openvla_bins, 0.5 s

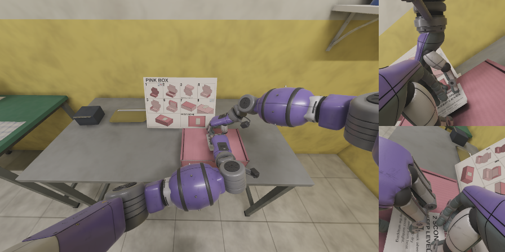R 132 52 630, 2 76 65, -92 -24 32, 25, tips 15 27 125, 21 67 125, 5 65 124, -13 68 122. L 130 94 575, -2 27 96, 4 96 -27, 26, tips 15 -24 123, 21 -66 125, 3 -65 125, -13 -65 122. Base. Head 0 45. Camera 581, 0 -71 -71

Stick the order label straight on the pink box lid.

128 128 128 128 128 128 91 128 128 128 128 129 128 128 129 128 128 128 128 128 136 117 121 128 128 60 128 124 129 128 128 128 129 128 128 128 128 128 128 128 128 128 128
